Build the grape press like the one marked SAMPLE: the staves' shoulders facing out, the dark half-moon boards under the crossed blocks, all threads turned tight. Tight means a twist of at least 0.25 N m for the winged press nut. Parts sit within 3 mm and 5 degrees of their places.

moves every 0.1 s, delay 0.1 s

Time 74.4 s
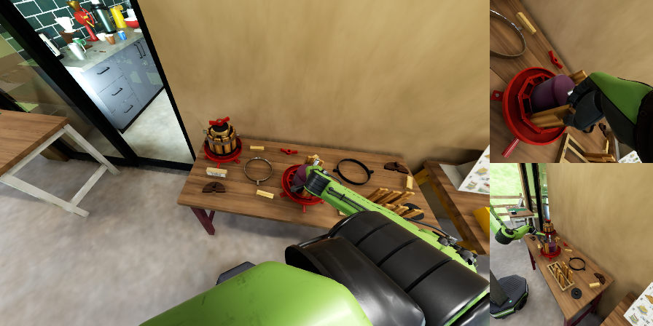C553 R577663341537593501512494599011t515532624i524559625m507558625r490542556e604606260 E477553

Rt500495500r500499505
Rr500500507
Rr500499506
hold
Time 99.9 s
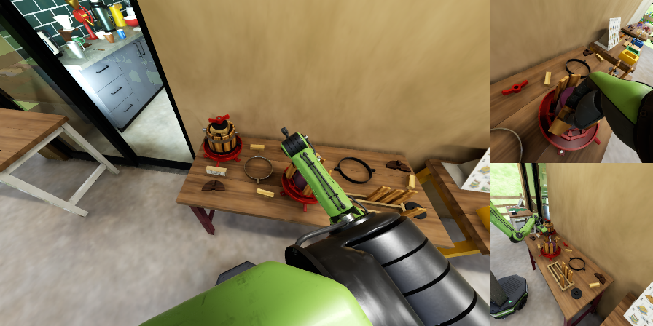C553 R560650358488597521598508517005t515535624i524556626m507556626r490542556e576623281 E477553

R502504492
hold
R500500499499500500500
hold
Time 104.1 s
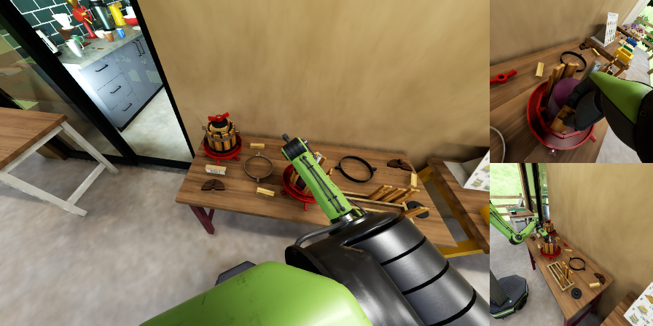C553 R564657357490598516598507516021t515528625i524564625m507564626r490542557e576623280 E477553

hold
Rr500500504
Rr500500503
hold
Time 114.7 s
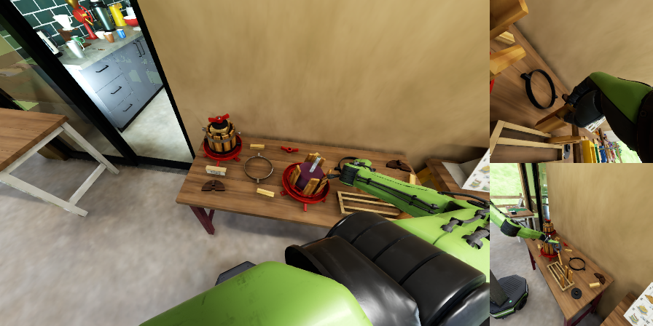C553 R628659345558581490546478586005t515537625i524557625m506557626r490542556e612589268 E477553

R453495475496509503500
R453493475496508504500
R452492477496507505500
R452491479497506507500
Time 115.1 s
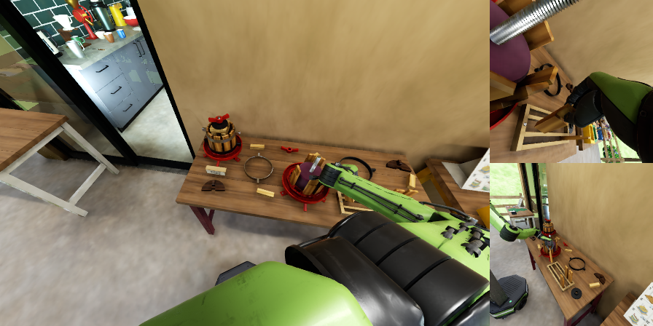C553 R608657334553582478556485581005t515537625i524557625m506557626r490542556e608599266 E477553

R451490483500505509500
R450489487502505511500
R450488496505504513500
R452488505507503514500
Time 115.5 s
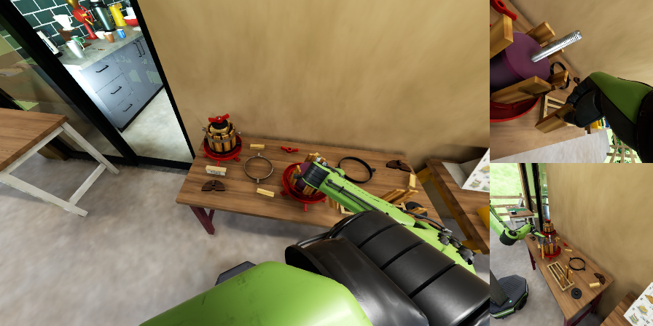C553 R588653328540588476564492577005t515537625i524557625m506557626r490542556e600609265 E477553

R457490514510502514500
R463494519511502514500
R471497524511502513500
R479499526510503511500
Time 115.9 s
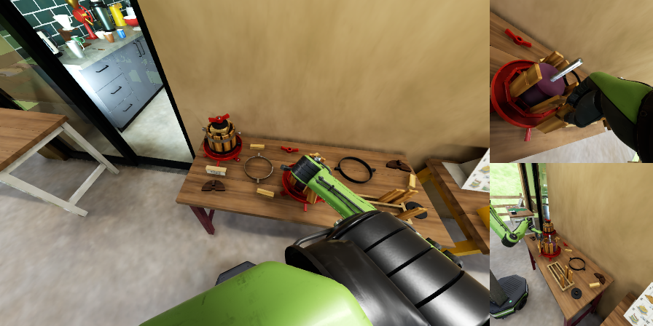C553 R570650334521597488567494574005t515537625i524557625m506557626r490542556e592617268 E477553

R490501524508503508500
R498502520506503504500
R501502511503502502500
hold
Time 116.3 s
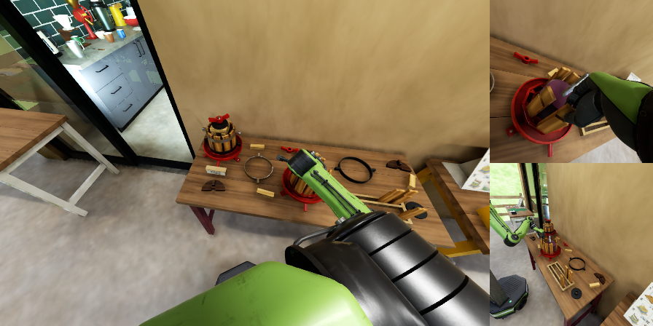C553 R566650344512599498571493570005t515537625i524557625m506557626r490542556e589618270 E477553

R500500500
hold
hold
R501502502
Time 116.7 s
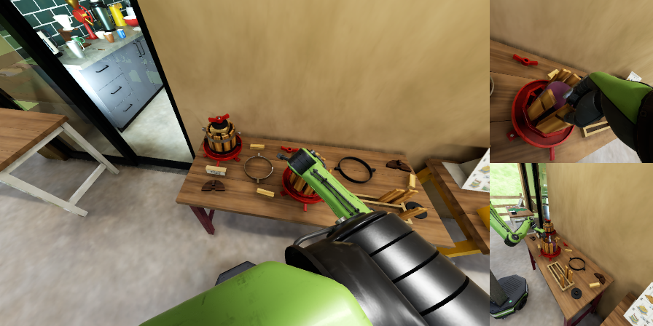C553 R566650345511599498571493570005t515537625i524557625m506557626r490542556e589618271 E477553

R502505504499499500500
R503506505
R502505505499499499500t500513496i498493498r500501500
R501502503
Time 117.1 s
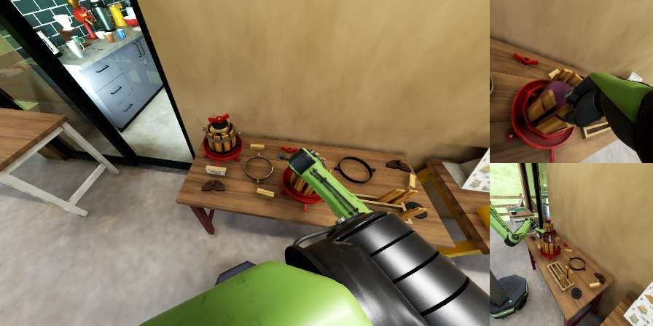C553 R567652346512599497570494571005t515537625i524557625m506557626r490542556e588619271 E477553

hold
R500500500500500500500
hold
hold
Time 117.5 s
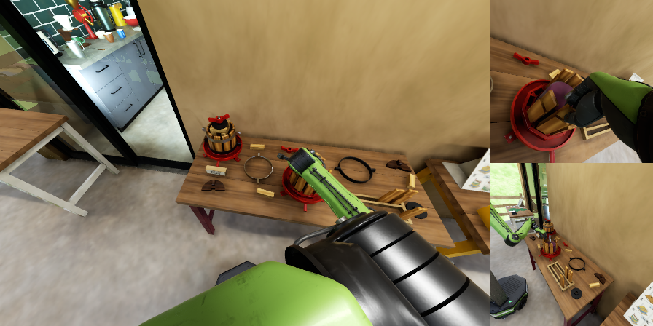C553 R567653347512599497570494571005t514537625i523557626m506557626r490543556e588619271 E477553

R500500499501500500500
R500500499502501501500
hold
R500500500
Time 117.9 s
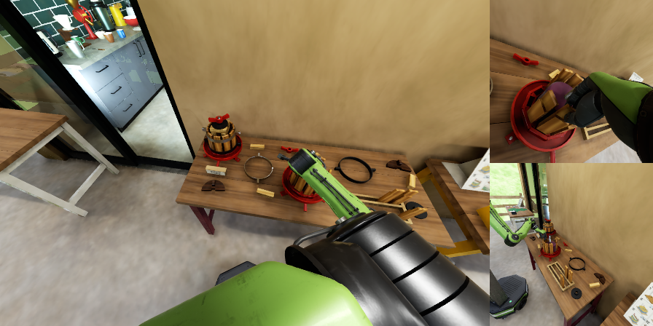C553 R567653346511599498571493570005t514537625i523557626m506557626r490543556e589618271 E477553

hold
hold
R500501500
R500506500e499506500
R500510499e499510500
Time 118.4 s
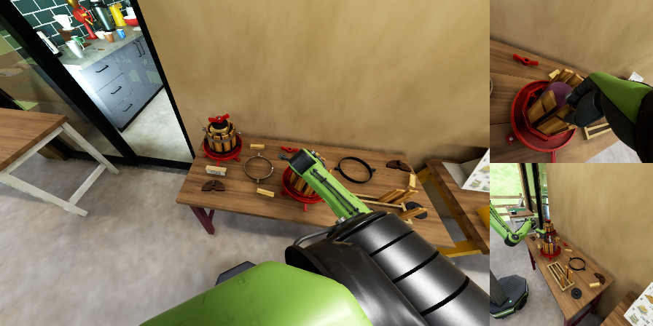C553 R568653347511599498571493570005t514537625i523557626m506557626r490543556e589619270 E477553

R499508499e499510500
hold
hold
R500500500
